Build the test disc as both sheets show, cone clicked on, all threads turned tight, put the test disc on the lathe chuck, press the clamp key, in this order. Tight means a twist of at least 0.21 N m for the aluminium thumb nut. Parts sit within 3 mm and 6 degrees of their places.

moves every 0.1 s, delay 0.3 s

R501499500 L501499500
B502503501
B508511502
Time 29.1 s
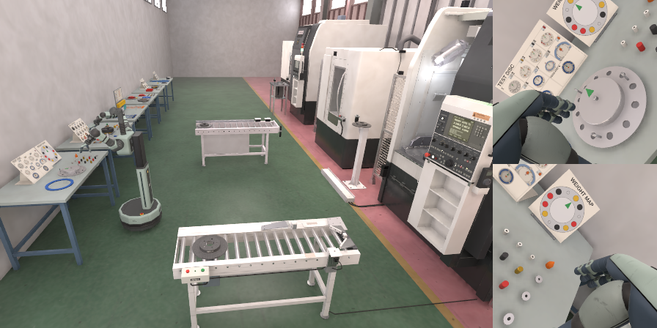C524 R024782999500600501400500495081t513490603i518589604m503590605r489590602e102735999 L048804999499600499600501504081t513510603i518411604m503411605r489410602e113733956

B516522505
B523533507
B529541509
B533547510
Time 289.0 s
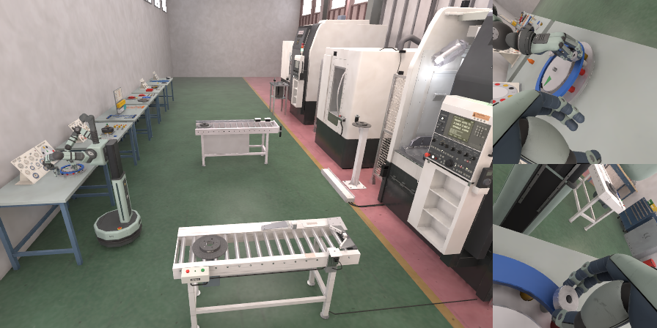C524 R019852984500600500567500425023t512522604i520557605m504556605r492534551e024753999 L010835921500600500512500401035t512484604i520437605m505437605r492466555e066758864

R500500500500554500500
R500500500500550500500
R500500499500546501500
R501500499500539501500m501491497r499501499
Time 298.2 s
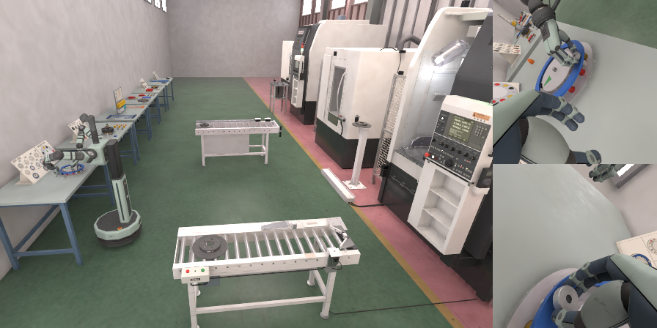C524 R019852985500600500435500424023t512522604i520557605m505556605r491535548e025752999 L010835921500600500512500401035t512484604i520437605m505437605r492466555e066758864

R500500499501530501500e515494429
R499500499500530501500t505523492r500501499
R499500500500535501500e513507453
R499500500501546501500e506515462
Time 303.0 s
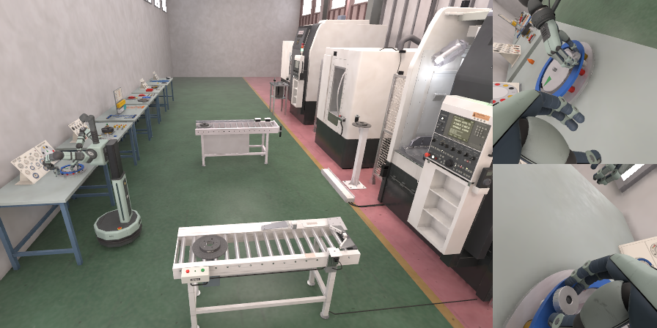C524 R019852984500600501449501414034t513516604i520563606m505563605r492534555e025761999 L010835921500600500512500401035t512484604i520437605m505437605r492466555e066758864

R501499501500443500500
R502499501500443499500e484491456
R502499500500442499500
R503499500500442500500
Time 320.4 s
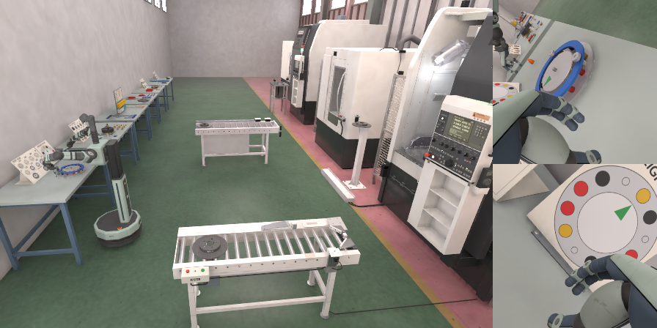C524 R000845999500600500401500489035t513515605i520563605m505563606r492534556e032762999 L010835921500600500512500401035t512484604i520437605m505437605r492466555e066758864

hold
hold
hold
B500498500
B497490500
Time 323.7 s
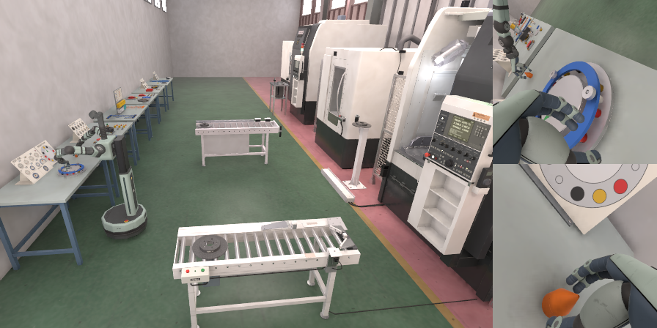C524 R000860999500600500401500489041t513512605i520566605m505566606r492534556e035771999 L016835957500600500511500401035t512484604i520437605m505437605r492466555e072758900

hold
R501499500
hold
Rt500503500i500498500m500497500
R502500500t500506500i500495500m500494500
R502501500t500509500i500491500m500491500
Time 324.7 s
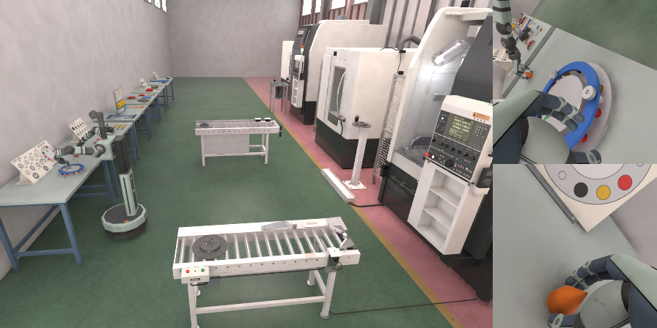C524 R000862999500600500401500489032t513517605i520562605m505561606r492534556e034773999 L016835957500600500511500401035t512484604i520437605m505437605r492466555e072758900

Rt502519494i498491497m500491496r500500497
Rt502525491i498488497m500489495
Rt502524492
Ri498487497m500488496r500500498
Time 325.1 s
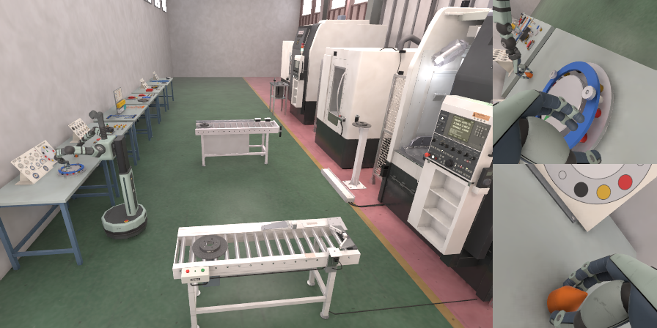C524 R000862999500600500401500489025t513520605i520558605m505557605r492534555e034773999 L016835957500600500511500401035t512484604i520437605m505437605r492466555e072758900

Rr500500498
Rr500500498
hold
Rr500500498
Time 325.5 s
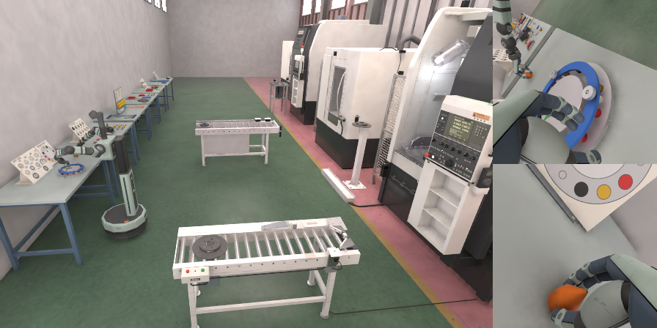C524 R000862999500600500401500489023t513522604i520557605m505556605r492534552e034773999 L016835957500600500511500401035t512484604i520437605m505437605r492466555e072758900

R501495500
R502490500
R502482500r500501498
R502474499
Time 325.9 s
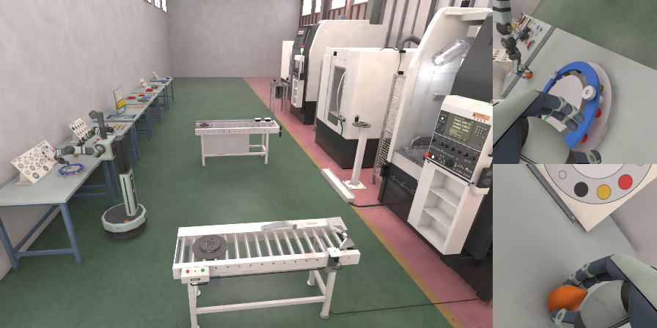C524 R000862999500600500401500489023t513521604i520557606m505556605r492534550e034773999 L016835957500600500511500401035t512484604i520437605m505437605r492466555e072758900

R503465494500499500500
R507462487500498500500
R514470469500498500500r500501499
R520482452500498500500
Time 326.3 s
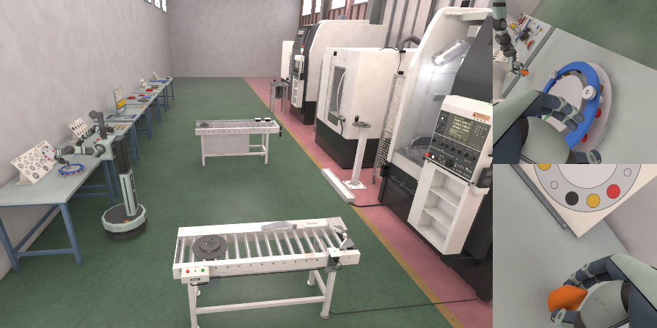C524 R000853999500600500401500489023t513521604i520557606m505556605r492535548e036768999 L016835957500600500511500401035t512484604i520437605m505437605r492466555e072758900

R524492444501497499500e505479491
R525497442501497499500
R524499442500498500500
R524499443500498500500
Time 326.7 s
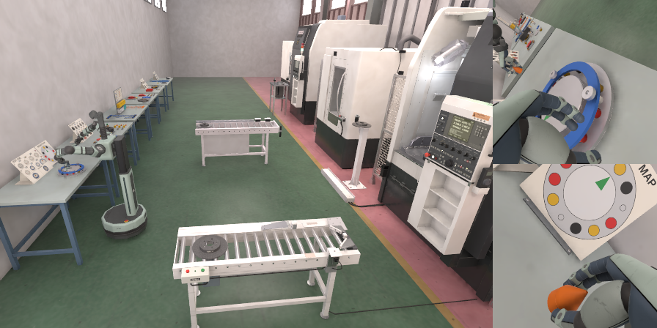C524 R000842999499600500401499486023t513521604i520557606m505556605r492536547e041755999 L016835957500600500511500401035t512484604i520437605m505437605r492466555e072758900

R525499443500497500500
R525500442500497500500
R525500442500497500500
R525500443
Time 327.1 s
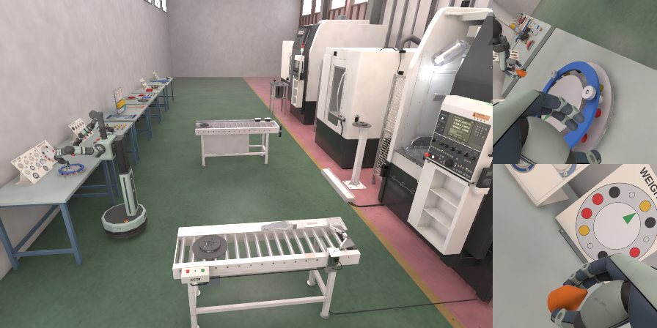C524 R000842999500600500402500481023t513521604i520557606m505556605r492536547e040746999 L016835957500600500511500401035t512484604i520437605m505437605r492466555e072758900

R525499443499498499500
R525499443500497499500e492496461
R525500443500497500500
R524500444500497501500
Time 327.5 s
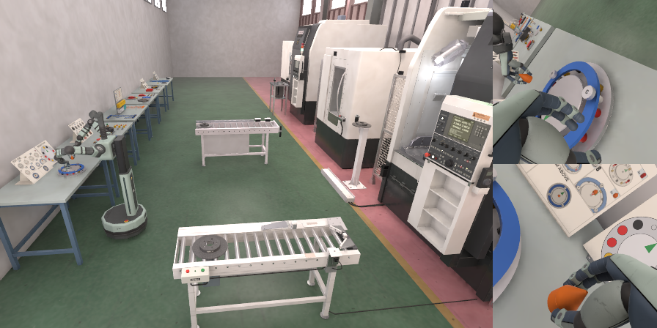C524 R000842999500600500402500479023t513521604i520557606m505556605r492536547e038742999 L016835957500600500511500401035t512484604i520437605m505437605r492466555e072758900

R523499448
R521499454500498500500
R517500462
R513502470499498500500
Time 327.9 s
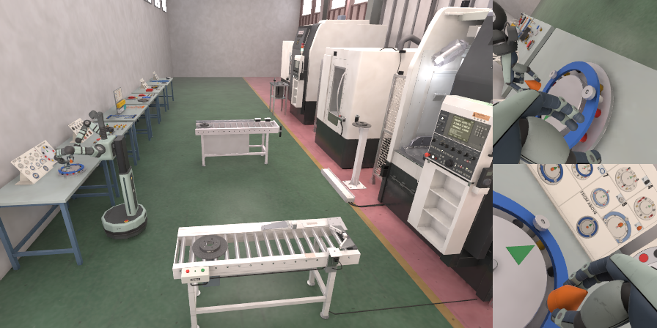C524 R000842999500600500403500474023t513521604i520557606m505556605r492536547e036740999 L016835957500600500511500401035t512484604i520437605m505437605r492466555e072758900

R509504481
R506506490
R503504496
hold
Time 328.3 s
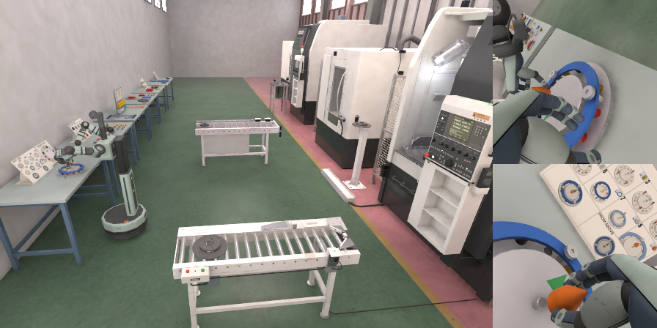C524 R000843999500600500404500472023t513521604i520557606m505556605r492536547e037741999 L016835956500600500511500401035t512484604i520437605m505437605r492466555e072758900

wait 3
R500500502
R500500503
hold
R501499502
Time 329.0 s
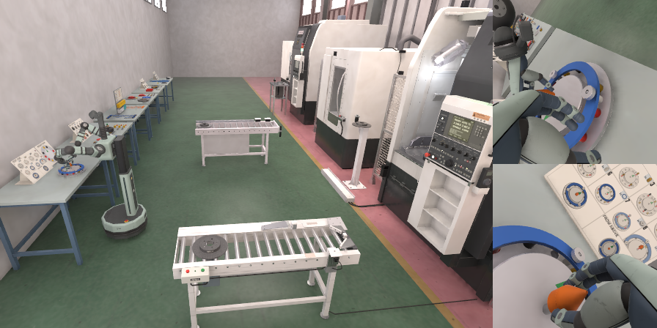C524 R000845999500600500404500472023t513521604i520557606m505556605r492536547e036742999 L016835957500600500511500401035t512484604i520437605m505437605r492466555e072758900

hold
hold
R501502502
R501506502
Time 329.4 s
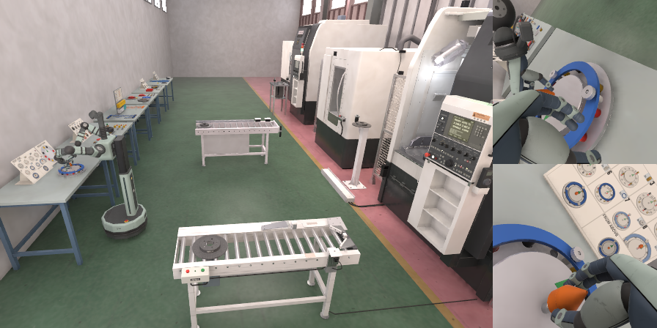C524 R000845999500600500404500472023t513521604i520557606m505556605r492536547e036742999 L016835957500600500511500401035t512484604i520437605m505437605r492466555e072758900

R502509502
R501510501
R501510501
R501509501
R502507501
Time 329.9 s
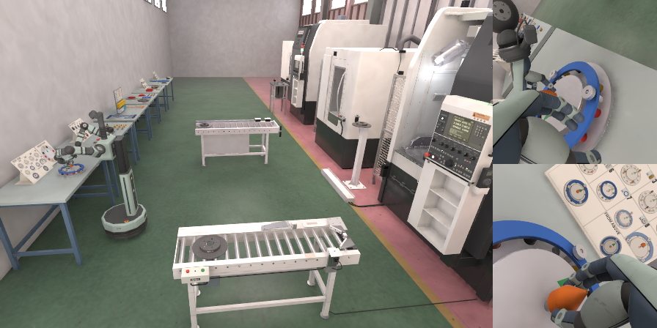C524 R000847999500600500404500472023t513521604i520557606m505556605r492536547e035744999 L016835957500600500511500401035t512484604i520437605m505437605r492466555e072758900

R502505501
hold
hold
hold
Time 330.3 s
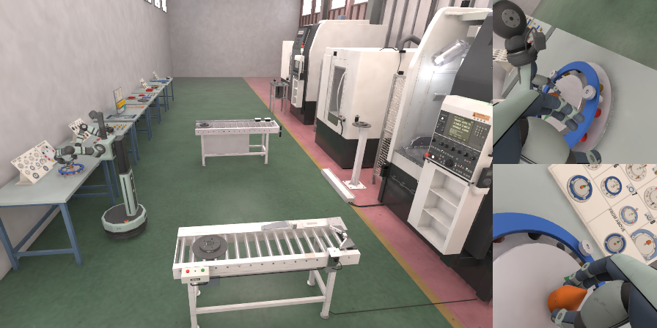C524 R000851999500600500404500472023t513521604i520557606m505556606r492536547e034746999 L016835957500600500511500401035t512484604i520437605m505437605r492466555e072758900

R502501501t502527490i499486495m499487494
R502503501t504535484i498481493m499483492
R502505501t504536483m499482491
R502506501m500483492
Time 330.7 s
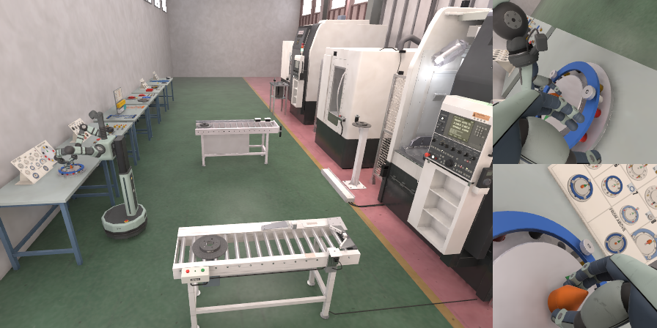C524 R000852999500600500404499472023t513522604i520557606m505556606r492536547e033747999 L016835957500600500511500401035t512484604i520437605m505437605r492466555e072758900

R501508501501500499500
R501510501
R502511501t506535483
R502511501
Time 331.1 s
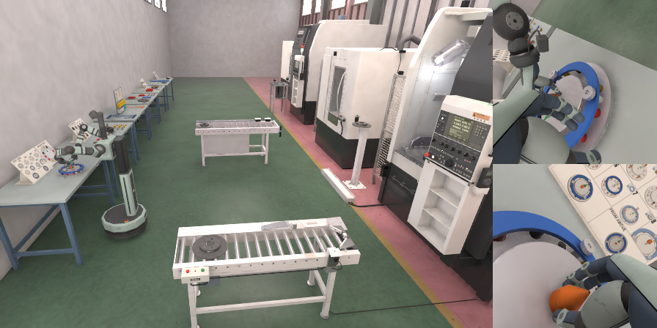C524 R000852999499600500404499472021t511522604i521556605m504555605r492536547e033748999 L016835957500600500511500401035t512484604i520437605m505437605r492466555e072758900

R502511501
hold
hold
R502507501
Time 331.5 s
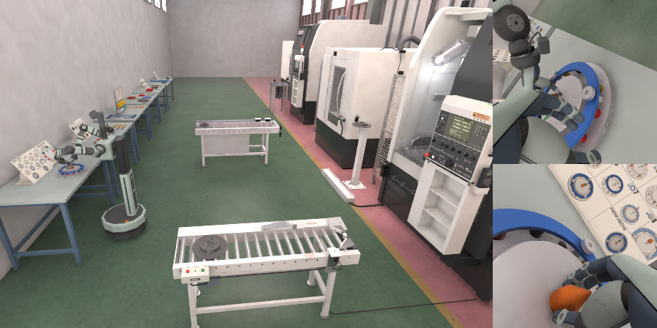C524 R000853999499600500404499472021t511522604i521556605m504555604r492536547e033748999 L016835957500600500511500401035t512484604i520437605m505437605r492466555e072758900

R503504501
R503501501
R502499501
R502498501
R502497500
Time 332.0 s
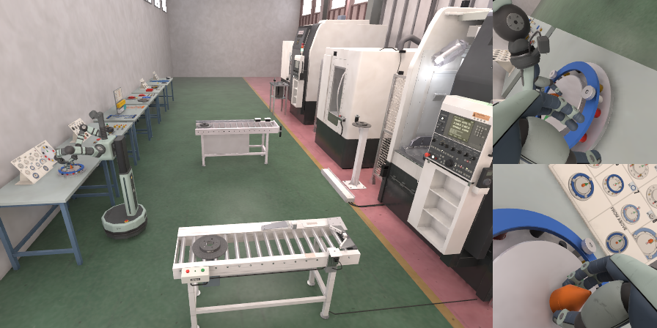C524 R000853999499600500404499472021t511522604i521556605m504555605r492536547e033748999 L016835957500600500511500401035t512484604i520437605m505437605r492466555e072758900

R502497500m500482491
hold
hold
R502498501t503519494i498490497m501491496 L501499503500499501500
Rt501500500i501500500m501500500 L500499505500498502500
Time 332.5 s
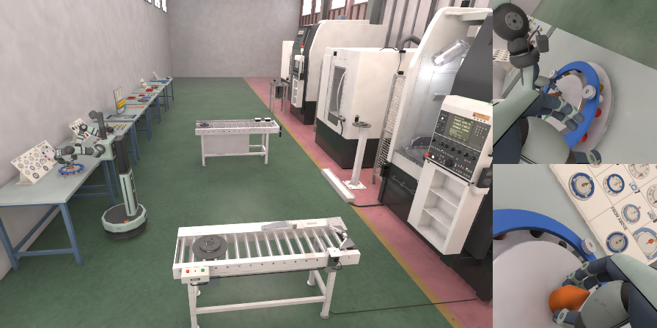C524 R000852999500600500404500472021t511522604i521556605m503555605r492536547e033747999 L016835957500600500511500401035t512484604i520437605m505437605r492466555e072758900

Rt500499500i500501500m501501500 L499500507500498503500
L498500508500497504500
Rt500499500i499500500m500500499 L497500509499497504500
Ri500500499m500500499 L497500510499497504500
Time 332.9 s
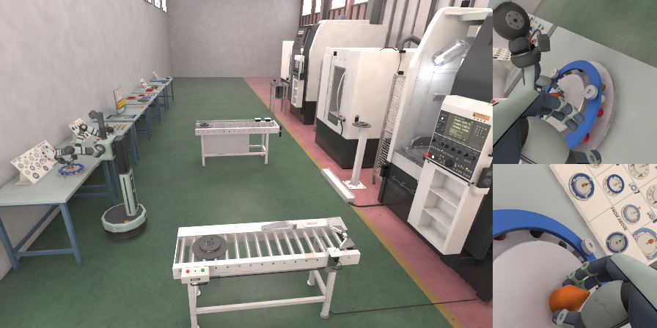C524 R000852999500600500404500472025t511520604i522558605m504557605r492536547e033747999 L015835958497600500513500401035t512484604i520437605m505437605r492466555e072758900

R501496501t500495500i500504500m500504500 L496501511500497504500
R501492501t501494500i499507500m501507500r500499504 L496501512500497504500
R501487501t501495500m501507500r500498505 L497500511500497504500
R501483501t501498500i499502500m501503500r500498507 L497500511500497504500
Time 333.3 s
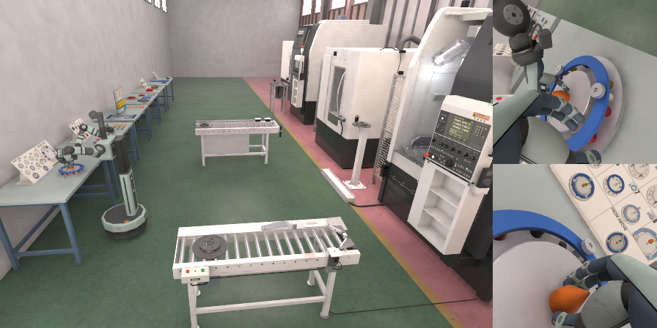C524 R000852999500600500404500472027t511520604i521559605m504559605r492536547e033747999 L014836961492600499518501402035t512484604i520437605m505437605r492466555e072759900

R501479501t501500500m501500500 L496500511500497504500
R500476503500499501500r500500503e506488512 L496501511499496504500
R498476508500491502500i500499500r500500502e505488523 L496501511499496504500
R495479515501482504500e504489534 L496501511500497504500
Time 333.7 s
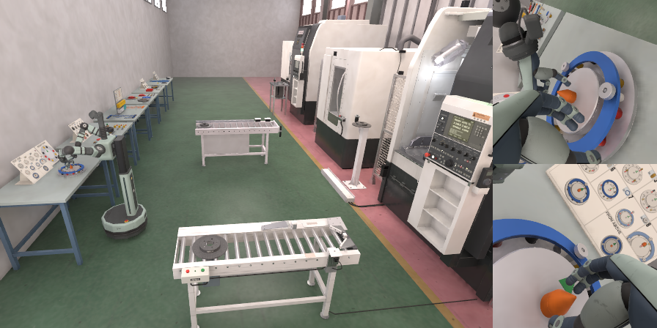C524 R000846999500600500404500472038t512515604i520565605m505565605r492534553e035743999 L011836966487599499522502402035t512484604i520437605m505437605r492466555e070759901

R493486522501473506500 L496502511500497504500
R491494526502467507500 L497503511499497504500
R489498528502465508500 L497504510499497504500
R489500528502465509500 L497506509500497504500
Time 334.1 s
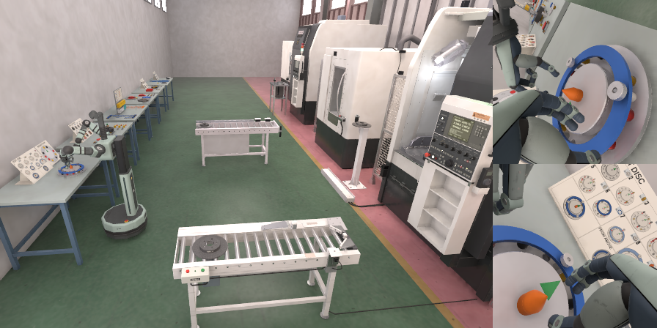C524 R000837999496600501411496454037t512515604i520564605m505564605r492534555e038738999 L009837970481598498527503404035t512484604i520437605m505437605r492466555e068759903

R490500528502465509500 L498508507500497504500
R490501527502464508500 L499509505500497504500
R490506526502464508500 L501509503500497504500
R492512523502465509500 L501509501500497504500
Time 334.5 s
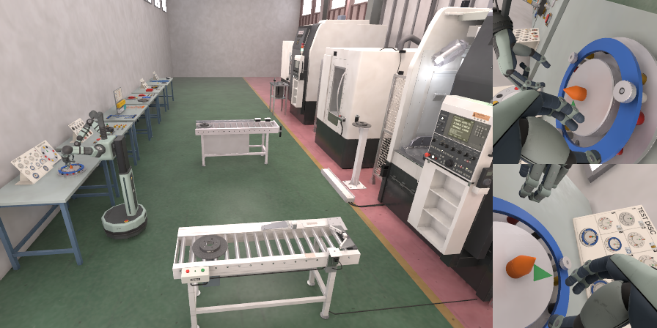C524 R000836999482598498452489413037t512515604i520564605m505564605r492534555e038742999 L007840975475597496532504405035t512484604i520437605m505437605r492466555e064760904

R495517516502465509500 L501509500500497504500
R498519508502466508500 L501508500499497504500
R500517503502471507500 L502505500499497503500
R501512501502478505500 L502503500500498503500
